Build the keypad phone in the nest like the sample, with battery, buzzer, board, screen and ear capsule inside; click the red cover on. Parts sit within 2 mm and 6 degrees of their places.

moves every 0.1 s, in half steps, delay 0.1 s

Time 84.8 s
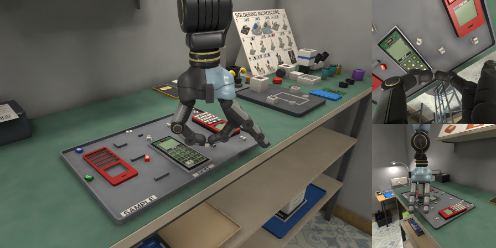C526 R513575379506600500599494513003t500485658i530618663m500511660r470619662e502390377

R476500495500410500500e452502484
R474500495500406500500
R476500495500408500500
R476500497500410500500
R476500497500408500500
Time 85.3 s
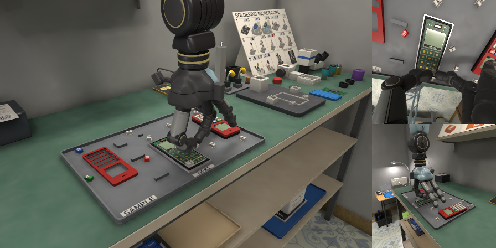C526 R506575378503600505553494585003t500485658i530618663m500511660r470618662e490391373

R476500497500408500500
R476502497500408500500e452508478
R476502497500410500500e449512476
R478506497498420500500e454514478
R482508498500432500500e460516481
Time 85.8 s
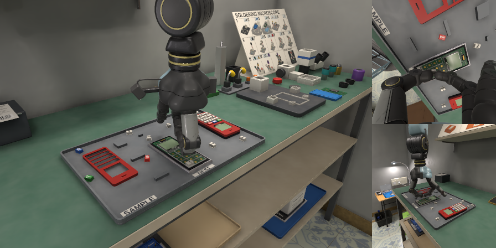C526 R499575377498600505468495595003t500485658i530618663m500511660r470618662e478393368

R490510499500454500500e471518486
R494512499500478500500e481516492
R498512500500492498500e490514497
R500510500e496512500
R500506500e498508500
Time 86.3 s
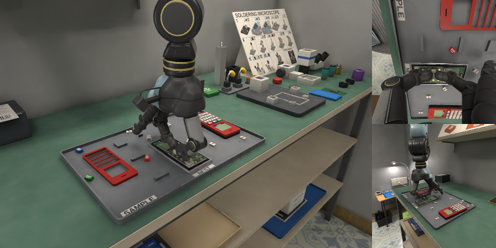C526 R497578377497600504435495576003t500485658i530618663m500511660r470618662e471397365

R500504500e498506500
R500502500500500500500e498502500
R500500500e500502500
Re496500498
hold
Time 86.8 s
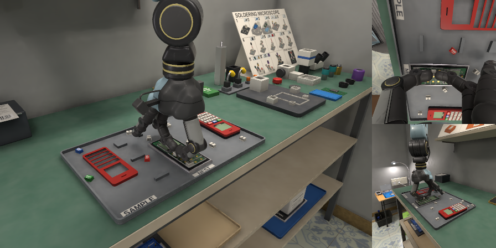C526 R497579377497600504435495576003t500485658i530618663m500511660r470618662e470398365

hold
hold
R500504502
R500506502
R500506500
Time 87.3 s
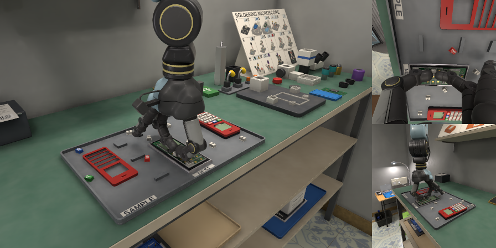C526 R496580377497600504435495576003t500485658i530618663m500511660r470618662e470398365

R500504500i500502498
Rt500501500i500501499m500499500
Rt500499500i500501500m500501500
hold
Rt500498500m500502500
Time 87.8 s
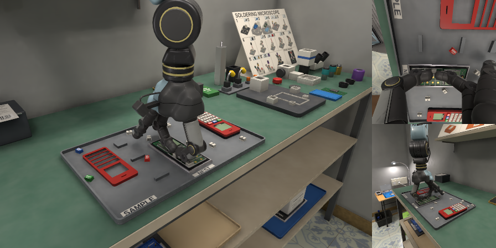C526 R496580377497600504435495576003t500485658i530617664m500512660r470618662e470399365

Rt500496500i500504497m500504500r500503498
Rt500497500i500505496r500504496
Ri500505496r500505496
Ri500503497
Rr500503498
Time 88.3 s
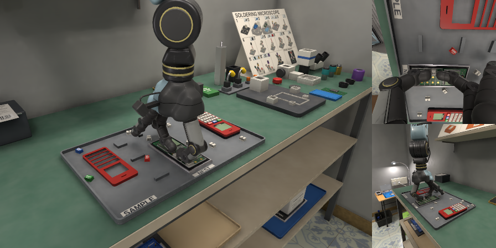C526 R496580377497600504435495576010t500482658i530622659m500516660r470624658e470399365

hold
R500492500i500504496
R500482500
R503478506500496500500
R506482517500490500500i500503497
R514486538498476500500
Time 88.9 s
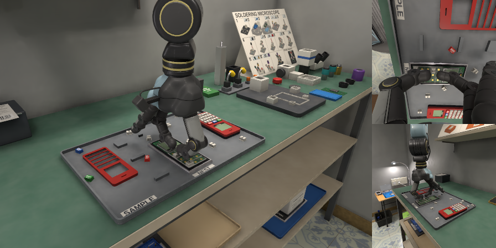C526 R497577378497600504434495575011t500482658i530621660m500516660r470624657e471396365

R521492555498464500500
R527498564498460500500
R525506561500462498500i500503497e559506529
R519514547500472500500e503524506
R507522525500484500500e480532498
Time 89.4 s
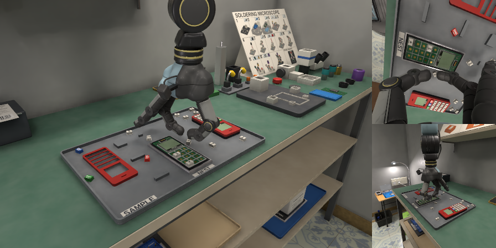C526 R502576392497600502414497552011t500482658i530620661m500516660r470624657e488393373

R503520512500492500500i500503497e486524498
R503510506i500503497e498514502
R502504500i500503497
R498502498i500503497
hold
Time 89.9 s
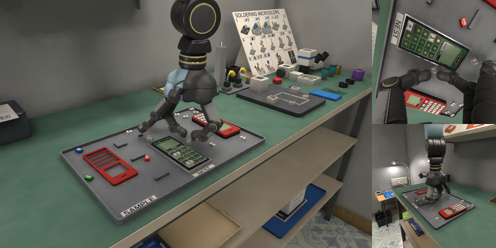C526 R504580395497600501411497545011t500482658i530617664m500516660r470624657e486399373

Ri500505496
hold
hold
R500506500i500505496
R500512500t500502500i500504496m500498500
